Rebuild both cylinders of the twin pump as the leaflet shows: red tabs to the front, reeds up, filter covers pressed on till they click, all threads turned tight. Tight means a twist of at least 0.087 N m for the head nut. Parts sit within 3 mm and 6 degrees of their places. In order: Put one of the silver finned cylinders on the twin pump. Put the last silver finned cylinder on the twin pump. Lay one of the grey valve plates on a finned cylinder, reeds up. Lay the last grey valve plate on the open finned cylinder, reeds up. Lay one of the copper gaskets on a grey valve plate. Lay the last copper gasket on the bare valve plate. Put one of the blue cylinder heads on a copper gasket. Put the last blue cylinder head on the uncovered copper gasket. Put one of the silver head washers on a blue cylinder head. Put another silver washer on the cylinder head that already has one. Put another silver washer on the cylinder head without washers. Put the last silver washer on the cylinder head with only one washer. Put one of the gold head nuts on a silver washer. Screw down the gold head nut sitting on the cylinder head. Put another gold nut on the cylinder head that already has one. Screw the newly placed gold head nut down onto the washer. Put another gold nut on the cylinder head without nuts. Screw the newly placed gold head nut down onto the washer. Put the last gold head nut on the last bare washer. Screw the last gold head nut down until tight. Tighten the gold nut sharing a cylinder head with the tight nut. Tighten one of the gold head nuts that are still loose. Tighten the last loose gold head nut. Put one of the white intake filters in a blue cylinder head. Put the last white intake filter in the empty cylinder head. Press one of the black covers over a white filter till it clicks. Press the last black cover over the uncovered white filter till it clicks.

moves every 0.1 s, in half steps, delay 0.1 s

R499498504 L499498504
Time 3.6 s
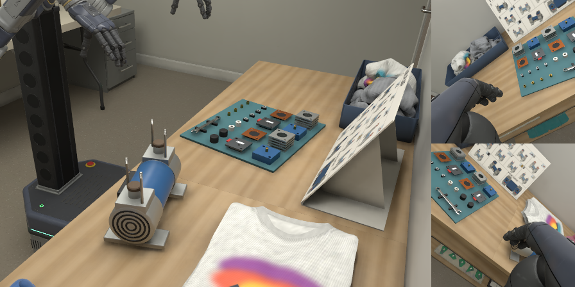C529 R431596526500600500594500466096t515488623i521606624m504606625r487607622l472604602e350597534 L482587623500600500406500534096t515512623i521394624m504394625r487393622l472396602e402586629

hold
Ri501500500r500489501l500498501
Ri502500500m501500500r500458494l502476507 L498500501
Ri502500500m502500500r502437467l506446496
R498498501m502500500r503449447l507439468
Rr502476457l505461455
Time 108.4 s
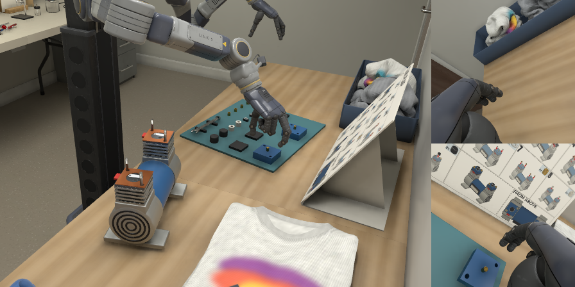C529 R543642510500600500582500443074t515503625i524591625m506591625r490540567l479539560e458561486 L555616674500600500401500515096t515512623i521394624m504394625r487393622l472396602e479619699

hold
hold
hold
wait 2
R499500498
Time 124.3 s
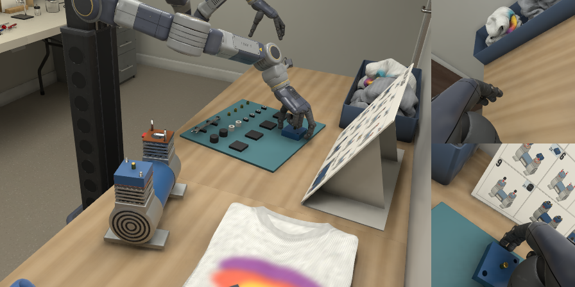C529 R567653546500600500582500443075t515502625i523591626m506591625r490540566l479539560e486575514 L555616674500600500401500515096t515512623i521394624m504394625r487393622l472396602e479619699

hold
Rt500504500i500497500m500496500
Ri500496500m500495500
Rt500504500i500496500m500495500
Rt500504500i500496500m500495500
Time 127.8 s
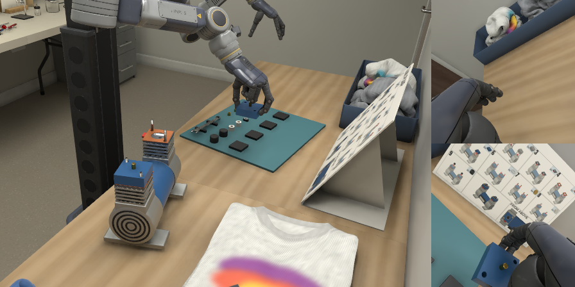C529 R525619510500600500592499461053t515512624i524580625m506580625r490542556l478542551e434553479 L555616674500600500401500515096t515512623i521394624m504394625r487393622l472396602e479619699

R427450439500490500500e385516490
R427452439502490501500e388506501
R425456439502490501500e395494513
R423458440500488500500e397496522
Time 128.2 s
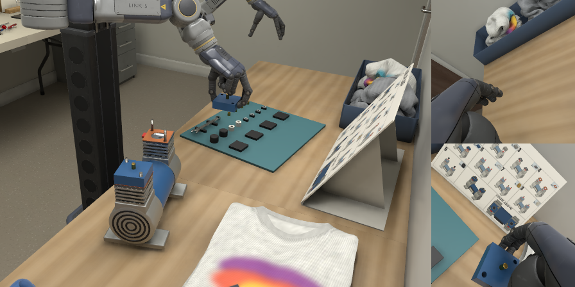C529 R509609497501600500595499468053t515512624i524580625m506580625r490542556l478542551e408553479 L555616674500600500401500515096t515512623i521394624m504394625r487393622l472396602e478619699

R421464438499488502500e404506526
R420474435499490502500e411516530
R421486433500490500500e417526534
R418496435500488500500t502523497r500501500e424534536
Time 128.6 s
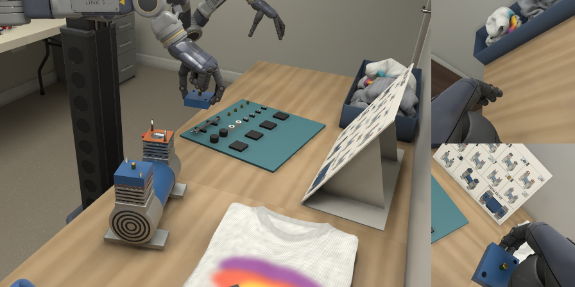C529 R489603481501600500597499477053t515512624i524580625m506580625r490542556l478542551e387557486 L555616674500600500401500515096t515512623i521394624m504394625r487393622l472396602e479619699

R420506435500488500500e439540533
R423514438499490502500e451542530
R440520453499492502500e467532524
R460520471
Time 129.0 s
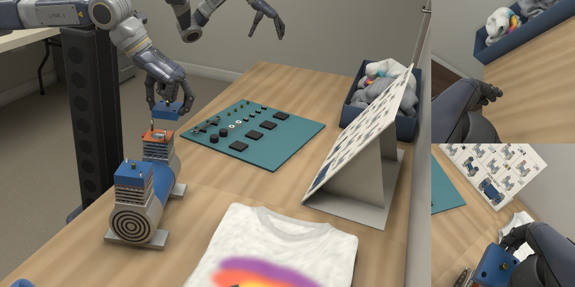C529 R476606469501600500599499483053t515512625i524580625m506580625r490543556l478542551e376565493 L555616674500600500401500515096t515512623i521394624m504394625r487393622l472396602e479619699

R481512487500498500500
hold
hold
hold
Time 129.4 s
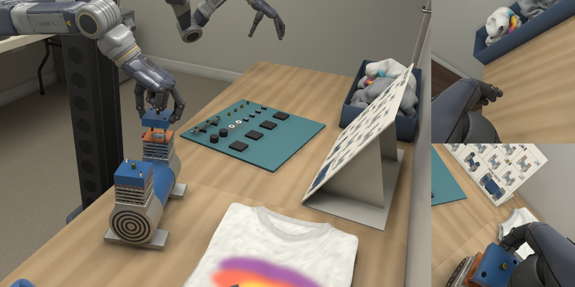C529 R474608468501600500599499484053t515512625i524580625m506580625r490543556l478542551e375567494 L555616674500600500401500515096t515512623i521394624m504394625r487393622l472396602e479619699

hold
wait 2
R499498504
hold
hold
